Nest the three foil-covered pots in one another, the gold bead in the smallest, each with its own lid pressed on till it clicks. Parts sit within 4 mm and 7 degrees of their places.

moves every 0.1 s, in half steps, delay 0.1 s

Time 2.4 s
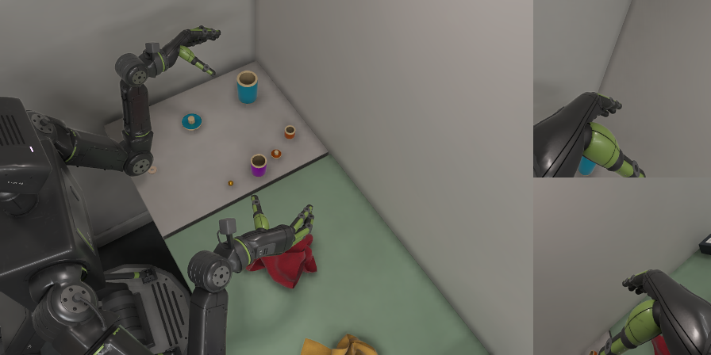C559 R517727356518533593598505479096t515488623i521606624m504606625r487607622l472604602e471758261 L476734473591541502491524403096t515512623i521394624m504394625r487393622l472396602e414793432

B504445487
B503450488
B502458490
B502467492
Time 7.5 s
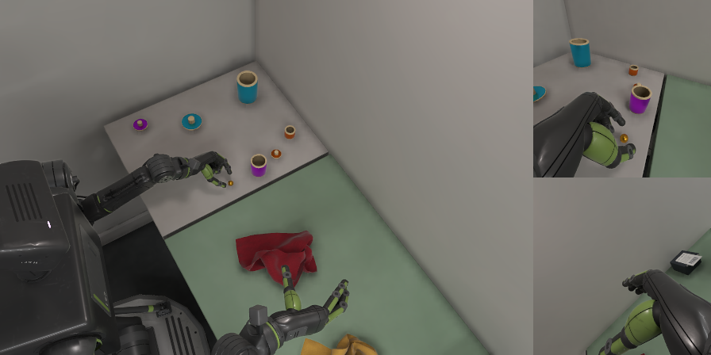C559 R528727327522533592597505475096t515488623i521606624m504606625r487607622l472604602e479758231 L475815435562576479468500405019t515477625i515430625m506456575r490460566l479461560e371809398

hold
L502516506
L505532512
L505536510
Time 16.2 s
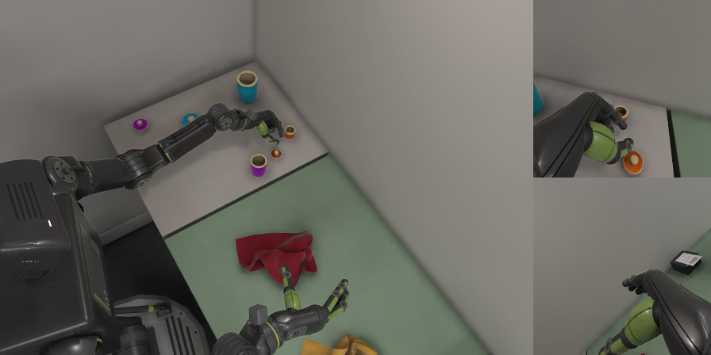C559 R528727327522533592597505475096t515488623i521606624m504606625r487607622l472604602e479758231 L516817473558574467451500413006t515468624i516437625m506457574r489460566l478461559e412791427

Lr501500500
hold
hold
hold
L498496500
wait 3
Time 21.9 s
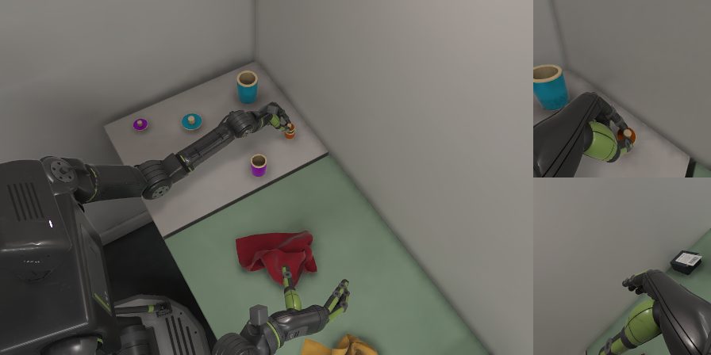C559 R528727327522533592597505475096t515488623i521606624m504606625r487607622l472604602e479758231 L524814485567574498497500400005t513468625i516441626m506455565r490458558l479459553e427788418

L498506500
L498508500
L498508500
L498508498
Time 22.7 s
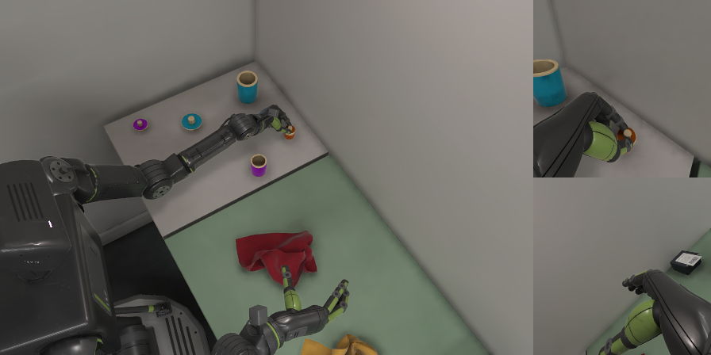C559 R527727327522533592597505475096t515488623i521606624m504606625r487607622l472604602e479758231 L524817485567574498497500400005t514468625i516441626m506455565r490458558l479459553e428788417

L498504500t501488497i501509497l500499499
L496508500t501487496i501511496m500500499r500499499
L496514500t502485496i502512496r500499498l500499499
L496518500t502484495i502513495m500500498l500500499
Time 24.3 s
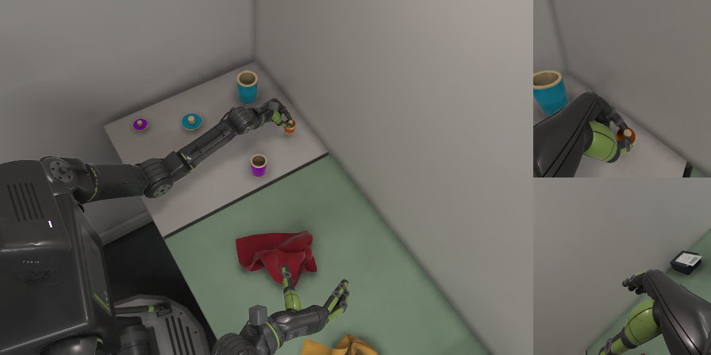C559 R528727327522533592597505475096t515488623i521606624m504606625r487607622l472604602e479758231 L524808485567574498497500400004t513467625i516440626m506455564r490457557l478458552e428787418

hold
hold
hold
hold
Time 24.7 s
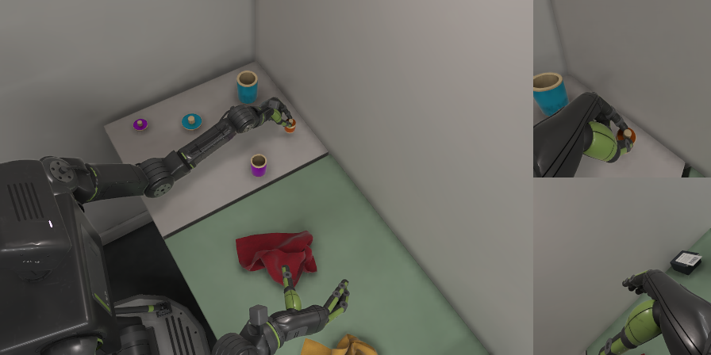C559 R528727327522533592597505475096t515488623i521606624m504606625r487607622l472604602e479758231 L524808485567574498497500400005t513468625i516441626m506455565r490457557l478458552e428787418

L491490491
L483482485
L476474476500498500500t501492498r500501501
L469466467500496500500e479522486
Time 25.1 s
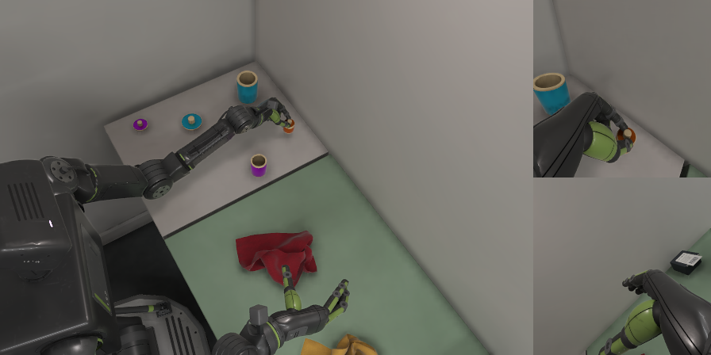C559 R528727327522533592597505475096t515488623i521606624m504606625r487607622l472604602e479758231 L522806483567574498497500400005t513468625i516441626m506455565r490457557l478458552e426790416

L458466454500494500500t501491498e472530480
L448468446500492500500t503489497i501509497r500499499e461532483
L445480439498492500500t503488497i501510497m500500499l500500499e451534486
L443490439498492500500t503486496i501511496r500499498e452534478
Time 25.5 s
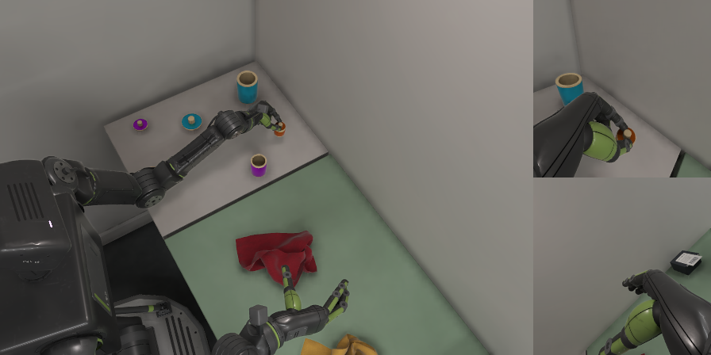C559 R528727327522533592597505475096t515488623i521606624m504606625r487607622l472604602e479758231 L512799472567574502502501400004t513468625i516441625m506455565r490458558l478459552e417797413

L448498444500494500500t503485495i502513495e456530476
L456498452500496500500t504483495i503514495m500500499e456520492
L465500463498496500500e466514499
L474500474e478510494
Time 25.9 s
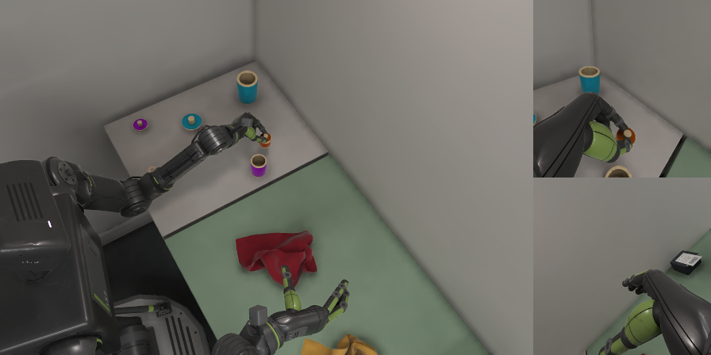C559 R528727327522533592597505475096t515488623i521606624m504606625r487607622l472604602e479758231 L502798461567574505507500400004t512468625i517442625m507455563r490457556l478459551e408802410

L487498485500498500500t504486495i501511496
Lt503490497i499507498
Lt503492498i499505499m500500501
Li500505498r500500501l501500501
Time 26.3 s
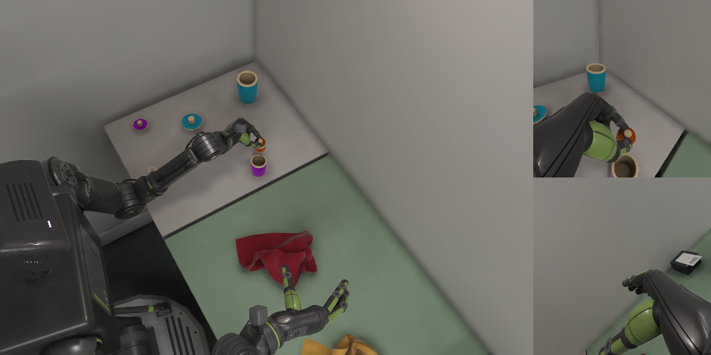C559 R528727327522533592597505475096t515488623i521606624m504606625r487607622l472604602e479758231 L500798458567574506509500400004t512468625i516441625m507455563r490457556l478459551e407803408

Lt502493498i501505498m500500502
Lt501496499i501503499m500500501
Lt500500501i500499502m500501510r500503509l500502508
hold
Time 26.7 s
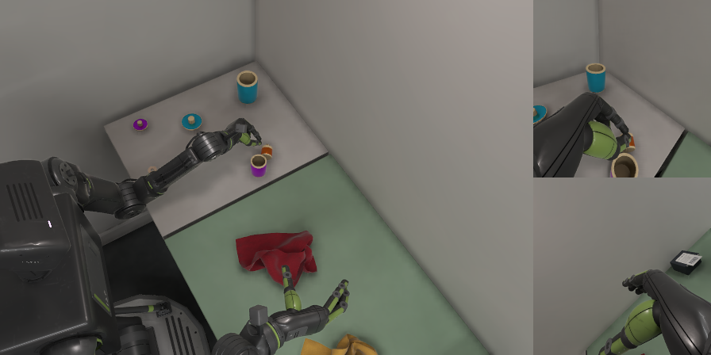C559 R528727327522533592597505475096t515488623i521606624m504606625r487607622l472604602e479758231 L500798458567574506508500400000t515460623i517447624m507456565r490458558l479459552e407803408

Lt500499501i500501501
Lt500497501i500504500
hold
Lt501495498i501506498l501500499
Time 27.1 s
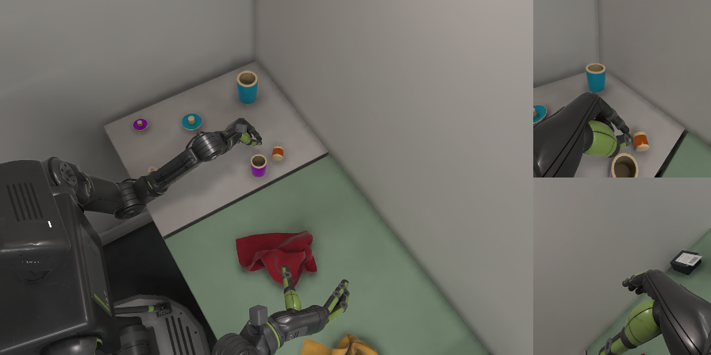C559 R528727327522533592597505475096t515488623i521606624m504606625r487607622l472604602e479758231 L500798458567574506508500400000t515459625i516447626m507457574r490460566l478461560e407803408

Lt501492497i502509497m500500497r500500497l501500497
Lt501494498i501506498
Lm500500497r500500497l500500497
Lm500500497r500499498
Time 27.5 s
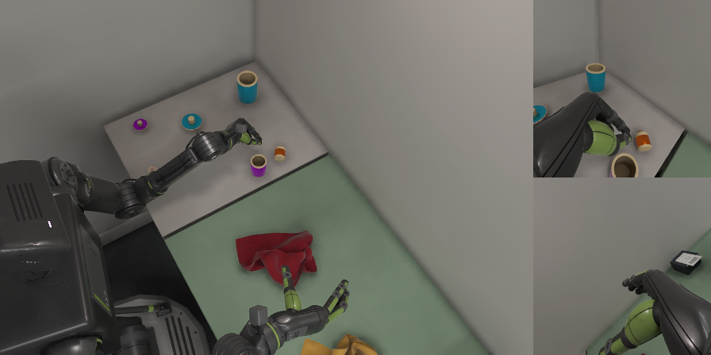C559 R528727327522533592597505475096t515488623i521606624m504606625r487607622l472604602e479758231 L500798458567574506508500400000t515459624i517448626m507456571r490460563l479460557e407803409

Lt500495498r500499498l500499498
Li501505498
Lt500496498r500499499
hold
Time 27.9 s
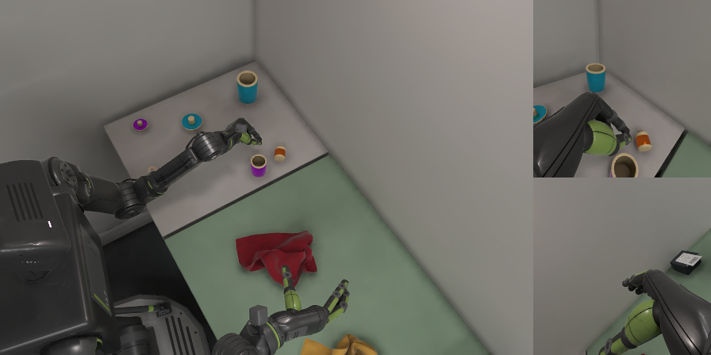C559 R528727327522533592597505475096t515488623i521606624m504606625r487607622l472604602e479758231 L500798458567574506508500400000t515459624i517448626m507456569r490459561l479460555e407803408

B500500499
B501506491
Li501504499 B500500500
hold
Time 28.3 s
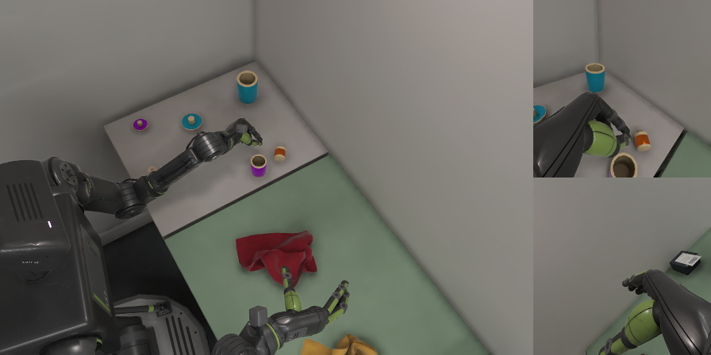C559 R527727326523533592596505474096t515488623i521606624m504606625r487607622l472604602e478758231 L501798458567574505507500400000t515459624i517448626m507456569r490459561l479459555e408803409

hold
hold
hold
Lt500496499
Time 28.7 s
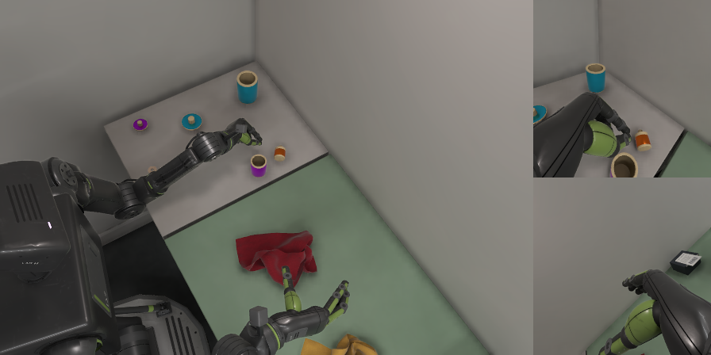C559 R528727326522533592597505475096t515488623i521606624m504606625r487607622l472604602e479758231 L500798458567574506508500400000t515459624i518448626m507456569r490459561l479459555e407803408

hold
Li500504499
hold
hold
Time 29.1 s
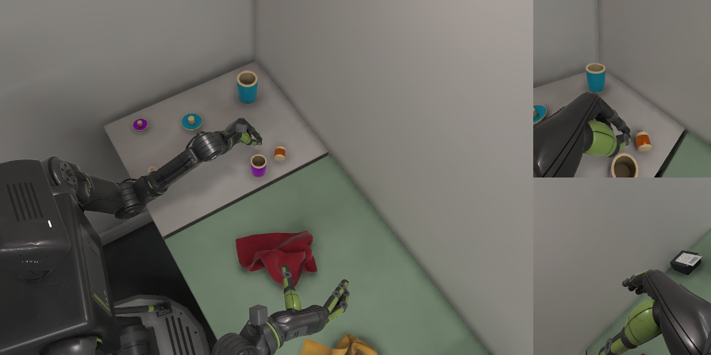C559 R528727327522533592597505475096t515488623i521606624m504606625r487607622l472604602e479758231 L500798458567574506508500400000t515459624i517448626m507456569r490459561l479459555e407803408

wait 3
Li501503499
Lt501496499
Lt500496498 B500501498
Lt500497498i500501499 B501508488
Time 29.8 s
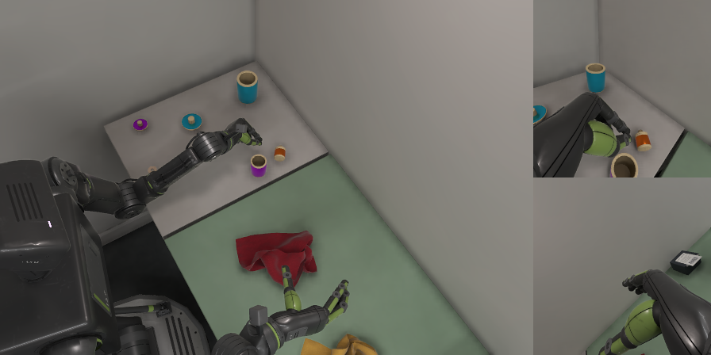C559 R528727327522533592597505475096t515488623i521606624m504606625r487607622l472604602e479758231 L500798458567574506508500400000t515460624i518450625m507456569r490459561l479459555e407803409

Lm500500501r500500501l500501501 B503519471
B505530454
Lt500495498 B506537444
Lm500500499 B506538442
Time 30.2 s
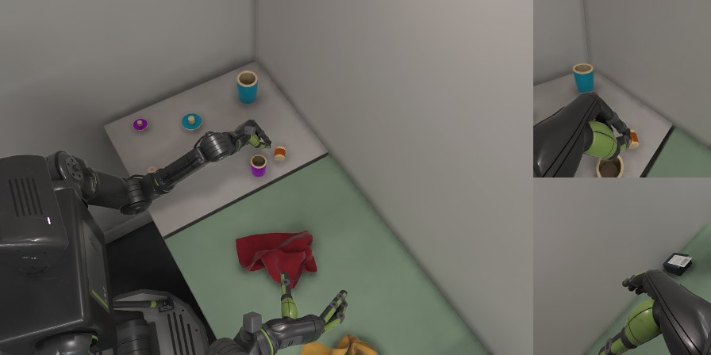C559 R525727322531533589594505465096t515488623i521606624m504606625r487607622l472604602e465758233 L511798455567574499498500400000t514462624i518451625m507456569r490459562l478460556e416803418

Lr500500499 B505533449
Ll501500499 B503524462
B502511481
hold
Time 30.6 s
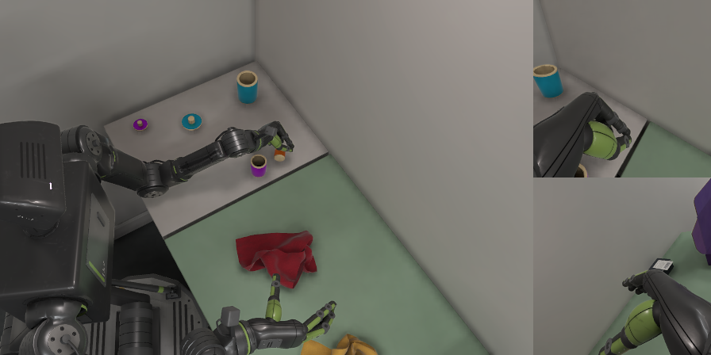C559 R521727319544533584588505452096t515488623i521606624m504606625r487607622l472604602e451758235 L526799453567574489484500401000t514462624i518451625m507456568r490459561l479460555e425803425

hold
hold
hold
hold
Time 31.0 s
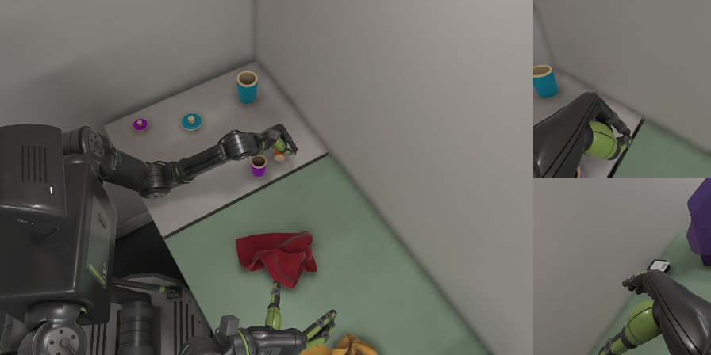C559 R522727316543533584588505452096t515488623i521606624m504606625r487607622l472604602e451758235 L526798450567574490484500401000t514462624i518451625m507456568r490459561l479460555e424803425

Li500499500
Lt500496499
hold
hold
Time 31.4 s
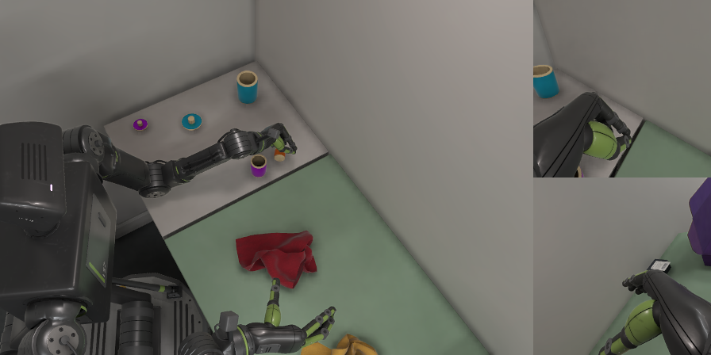C559 R522727317543533584588505452096t515488623i521606624m504606625r487607622l472604602e451758235 L526799451567574489484500401000t514462624i518451625m507456568r490459561l479460555e424803425

L491502517500506500500l500499500
L483508535502514500500t500499499i500496501r499500501l500500501
L483508537502524502500t500507500i499487502m500500503r500500502l500500502
L487506531504532502500t500514500i499479502m500500505r500502503l500500503
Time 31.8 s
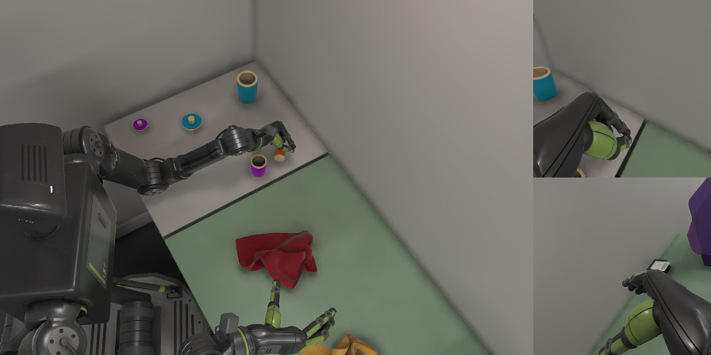C559 R522727317543533584588505452096t515488623i521606624m504606625r487607622l472604602e451758235 L524800455565574485477501403000t514463624i518450625m507456569r490459561l479460555e420803431

L490506527504538502500t500514500i497478501m500500505r500501503l500500503
L492506525504538502500t500508500i498489498
L492504525504538502500i499497498r500500502
L490506523504538502500t501500500r500500502l500501501
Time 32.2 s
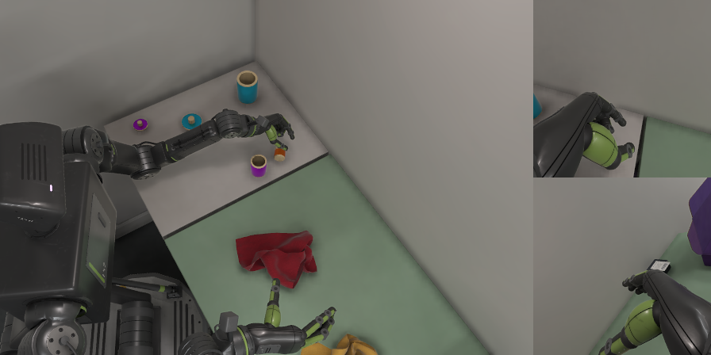C559 R522727317543533584588505452096t515488623i521606624m504606625r487607622l472604602e451758235 L522802461557576470451503413018t514476624i516430626m507457574r490460565l478460559e413799444

L490504523504538502500t501499500i500501500
L492506523504538504500
L492506523504538502500t500499500
L492508521504538502500i499501500
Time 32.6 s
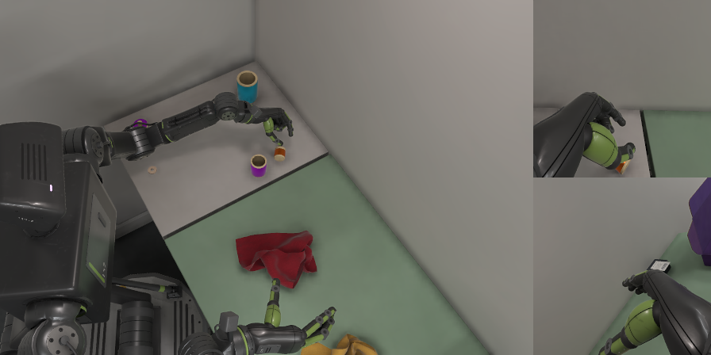C559 R522727317543533584588505452096t515488623i521606624m504606625r487607622l472604602e451758235 L520803465544579458428503431017t515476624i516431626m507457574r490460566l478461560e410791455

L492508521504538502500t500499501
L494508520504538502500
L495510518504538502500
L495512514504538502500t500499500
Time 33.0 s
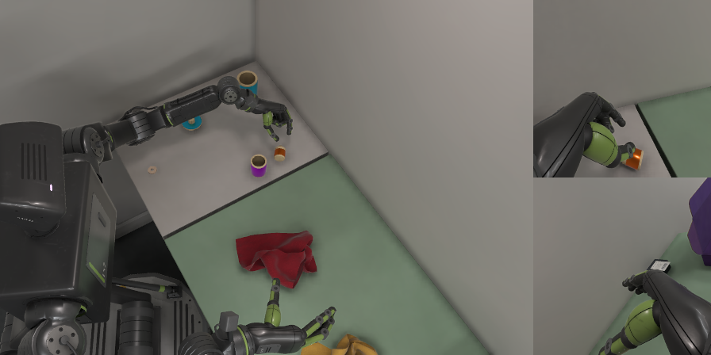C559 R522727317544533584588505452096t515488623i521606624m504606625r487607622l472604602e451758235 L518806470527581448410503458016t515475625i515431626m507457574r490460566l478461560e413785461

L497516512504538502500
L499518510506538502500
L500518504506538504500
L500520500506538504500
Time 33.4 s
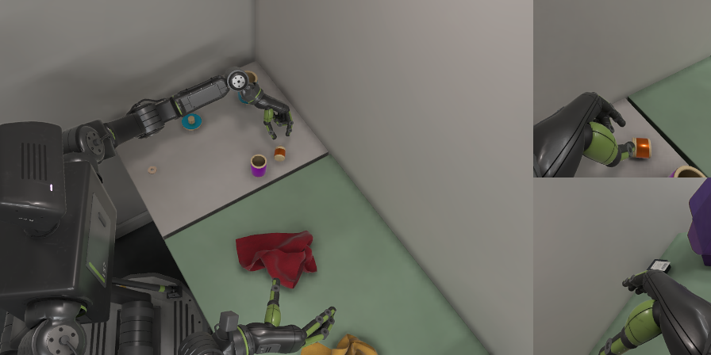C559 R522727317544533584588505452096t515488623i521606624m504606625r487607622l472604602e451758235 L518810472512583445402502482015t515474625i515431626m507457574r490460566l478461560e423779462

L502520498506538502500
L502520498504536502500
L500510498502522500500
hold
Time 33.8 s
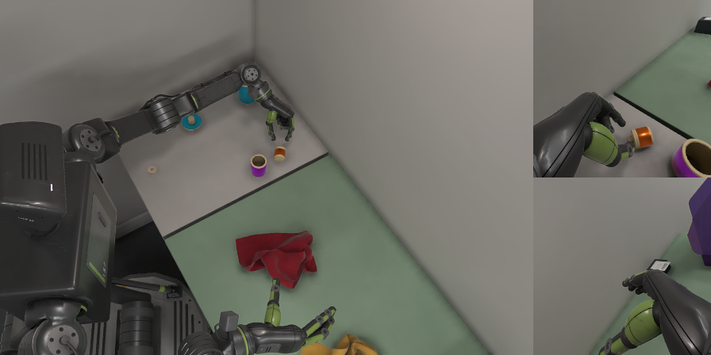C559 R522727317544533584588505452096t515488623i521606624m504606625r487607622l472604602e451758235 L518815472496584446400500509015t515474625i515431626m507457574r490460566l478461560e435772461

L496498498502500500500
hold
hold
L502516498
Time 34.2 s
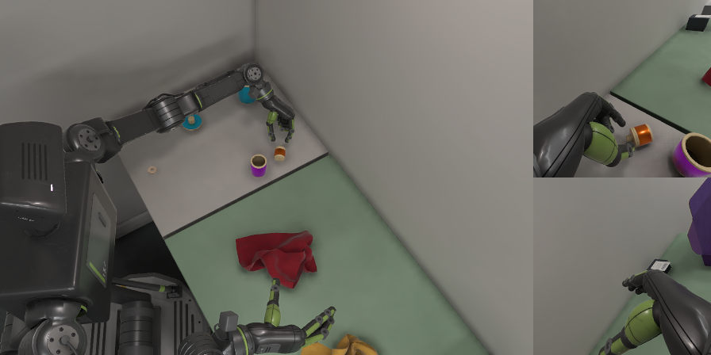C559 R521727317544533584588505452096t515488623i521606624m504606625r487607622l472604602e451758235 L517815472495585447400500510015t515474625i515431626m507457574r490460566l478461560e434772461

L504532496500502500500
L502536494
L500530496502502500500
L498516494
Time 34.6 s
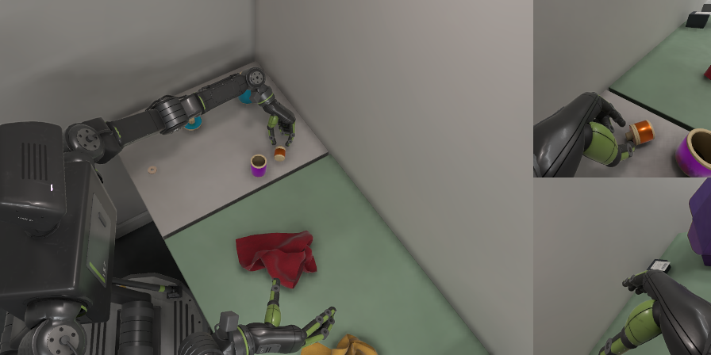C559 R522727317543533584588505452096t515488623i521606624m504606625r487607622l472604602e451758235 L518822472495585447401500511015t515474625i515431626m507457574r490460566l478461560e438771459

L497504490
hold
hold
hold
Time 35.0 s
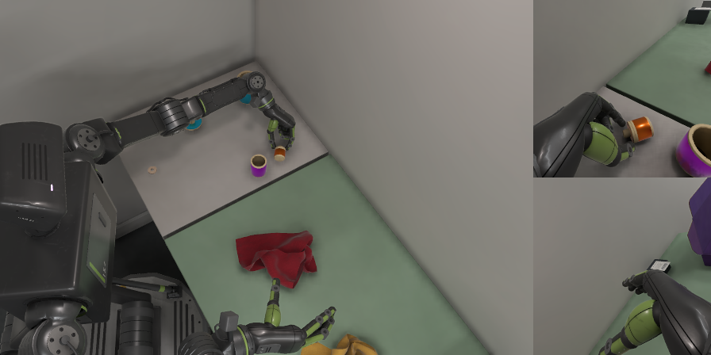C559 R522727317544533584588505452096t515488623i521606624m504606625r487607622l472604602e451758235 L518824471494585448401500511015t515474625i515431626m507457574r490460566l478461560e437773458

Lt500495500i500505500
hold
Lt500495500i501506500
Lt500496500i501506500
Lt500495500i501505500
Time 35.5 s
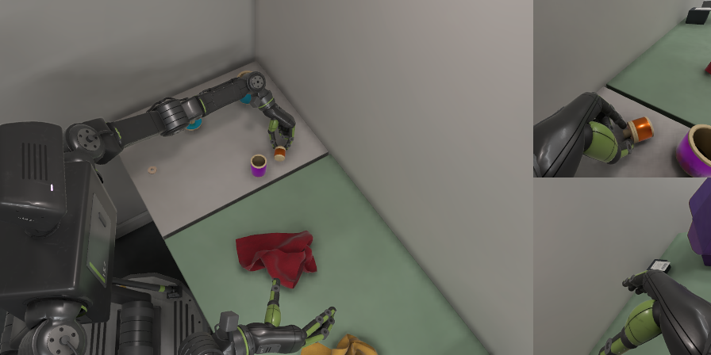C559 R522727317544533584588505452096t515488623i521606624m504606625r487607622l472604602e451758235 L518824471494585448401500511007t515469625i515437626m507457574r490460566l478461560e437772458

Lt500495500i501505500
Lt500499500i500503500
Lt500496498i500506498r500499499
Lt500491497i501510496m500500497r500500497l501499498
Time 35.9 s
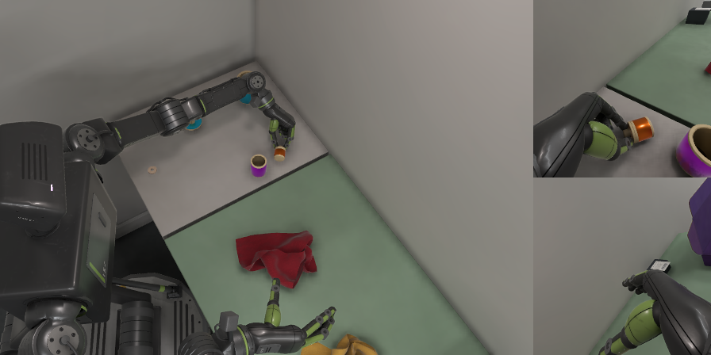C559 R522727317543533584588505452096t515488623i521606624m504606625r487607622l472604602e451758235 L518823471494585448401500511003t515467625i516440626m507457574r490460566l478461560e438772458

Lt501488496i502512495
Li502511496m500500497r500500497l501499497
Lt502487496m500500497r500500497
Lm500500497r500500497l500500498
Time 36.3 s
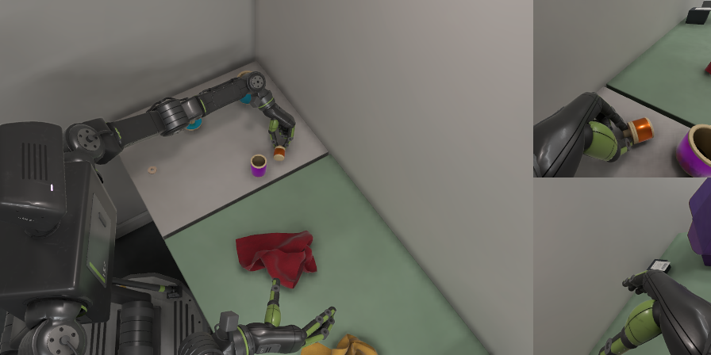C559 R522727317543533584588505452096t515488623i521606624m504606625r487607622l472604602e451758235 L518824471494585448401500511002t515466624i516442625m507456571r490460563l479460557e437772458

Lt502488497m500500497r500500497l500500498
hold
L498496498502500500500m500500497r500499497l500499498
L498490498514496499500
L496484498526492498500t501488496m500500497r500499498l500499498
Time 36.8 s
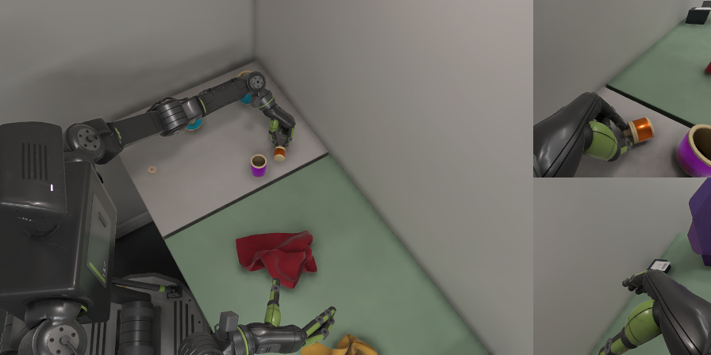C559 R522727317543533584588505452096t515488623i521606624m504606625r487607622l472604602e451758235 L518823471494586449401500511002t515466625i516442625m507456566r490460559l479459554e435774459

L495482494532492497500
L497482494534494497500m500499498r499499499l500499498
L500482494532494497500
L500482494532492497500
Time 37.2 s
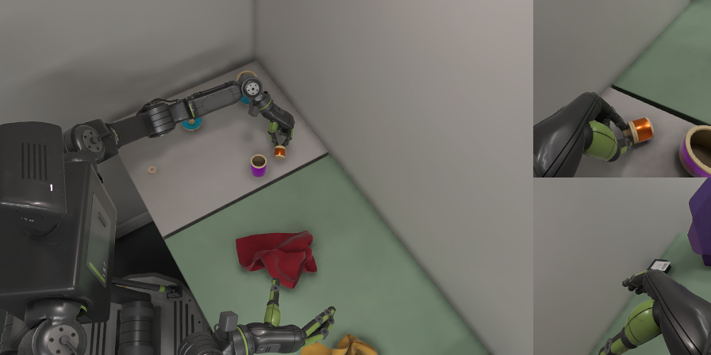C559 R521727317544533584588505452096t515488623i521606624m504606625r487607622l472604602e451758235 L518821471498596472400500505002t515466624i516442625m507455564r490459557l478458551e425779462

L500486494534492499500t502488496m500500499r500499499
L500486494534492501500
L500486494534494501500
L498488494534494501500
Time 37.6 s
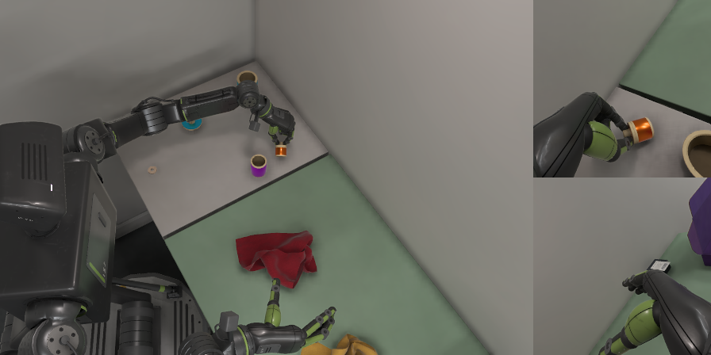C559 R522727317543533584588505452096t515488623i521606624m504606625r487607622l472604602e451758235 L519818471500600497400500499002t515466624i516442625m507455563r490458556l478458551e421779463

L498490496532492501500
L500492496534492501500
L502492496534494503500
L502492496534492503500
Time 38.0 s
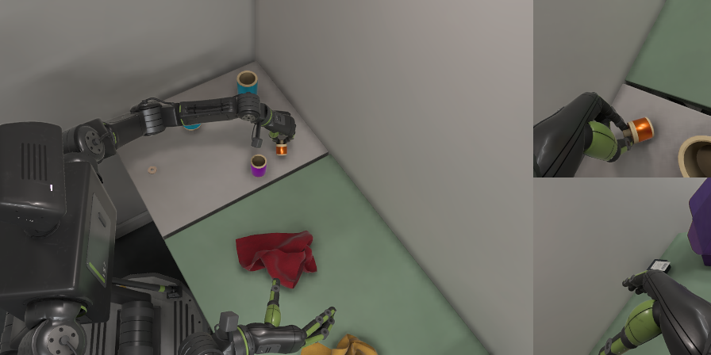C559 R522727317544533584588505452096t515488623i521606624m504606625r487607622l472604602e451758235 L519816471498597526400499493002t515466624i516442625m507455563r490458556l478458551e421780462

L502494496534492503500
L502496496534494503500
L502496496534492503500
L502498496534492505500
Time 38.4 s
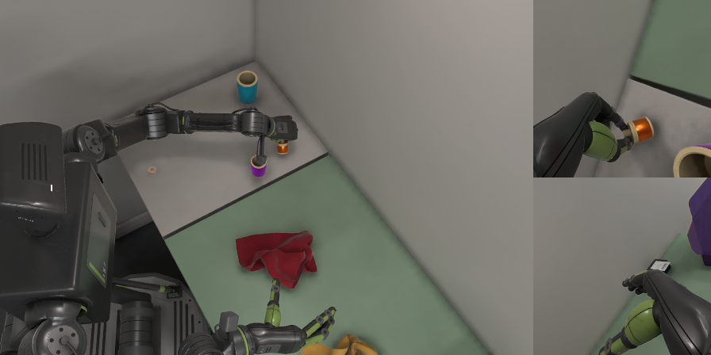C559 R522727317543533584588505452096t515488623i521606624m504606625r487607622l472604602e451758235 L520816472494588546401500488002t515466624i516442625m507455563r490458556l478458551e425782459

L502498498534492505500
L502500498534492505500
L502502498534494507500
L502502498534494507500
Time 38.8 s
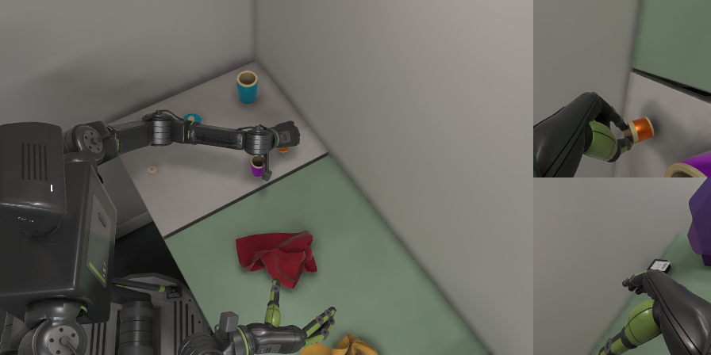C559 R522727317543533584588505452096t515488623i521606624m504606625r487607622l472604602e451758235 L520815472488574566402500482002t515466624i516442625m507455563r490458556l478458551e430784454

L502504500534492507500
L504504500532492507500
L502500500520496504500
hold
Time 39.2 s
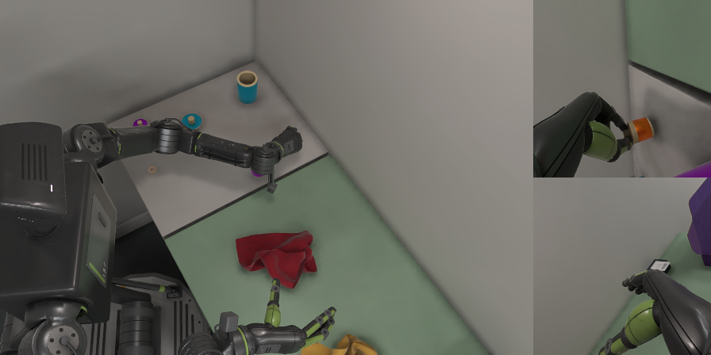C559 R522727317544533584588505452096t515488623i521606624m504606625r487607622l472604602e451758235 L521816472480556581403500476002t515466624i516442625m507455563r490458556l478458551e434785449

hold
L498498500500500500500
hold
hold
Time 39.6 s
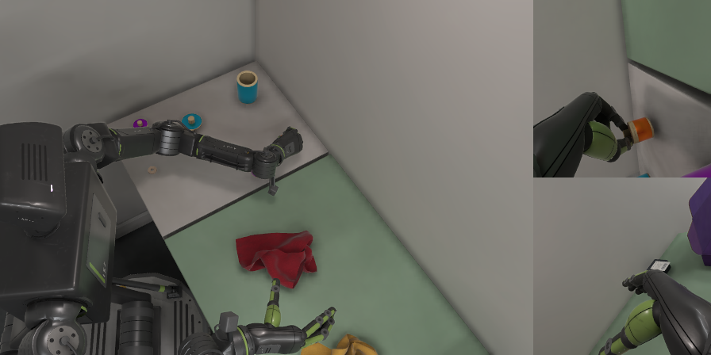C559 R521727317544533584588505452096t515488623i521606624m504606625r487607622l472604602e451758235 L521816473480554582403500476002t515466624i516442625m507455563r490458556l478458551e434785449

L498504500
L498510500
hold
hold
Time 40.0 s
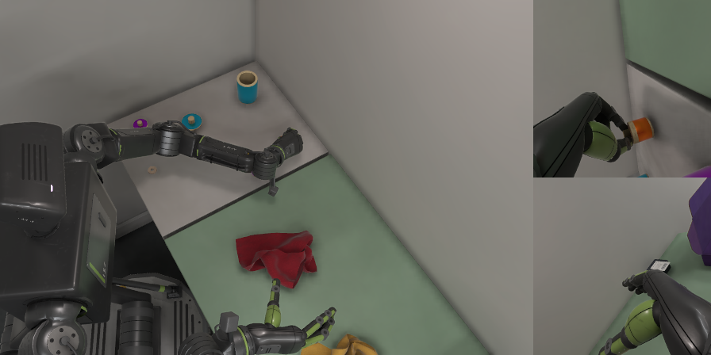C559 R522727317543533584588505452096t515488623i521606624m504606625r487607622l472604602e451758235 L521817472480554582403500476002t515466624i516442625m507455563r490458556l478458551e434785449

hold
Lt501494498i501505498
Lt500499500i500501500
Lt500502500i500498500
Lt500504500i499496500
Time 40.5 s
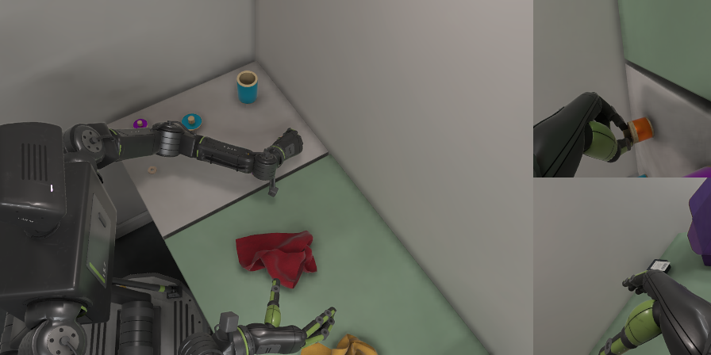C559 R522727317543533584588505452096t515488623i521606624m504606625r487607622l472604602e451758235 L521817472480554582403500476004t515467624i516441626m507455563r490458556l478458551e434785449

Lt500509500i499491500m500500502r500501502l500501501
Lt500507500i499492500m500503504r500503503l501502505
Lt500504500m500501507r500501506l500501503
Lm499500506r500501504l501501505
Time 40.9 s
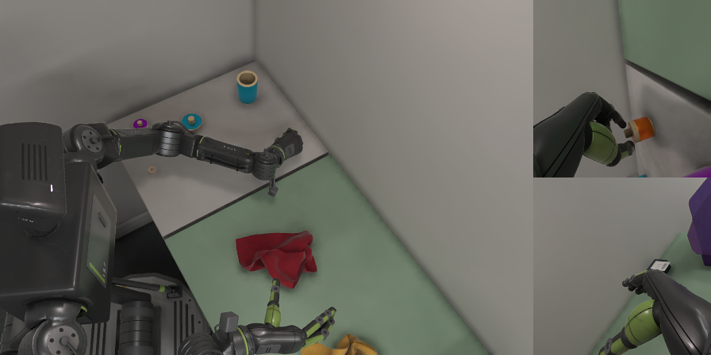C559 R522727317543533584588505452096t515488623i521606624m504606625r487607622l472604602e451758235 L521817472480554582403500476015t515475624i515432625m507457566r490460559l478460554e434785449

Lm499500503r500500503l501501504
Lm500500502r500500502
L498496500m500500502r500500502l500500502
L498494500m500500502r500500502l500500502
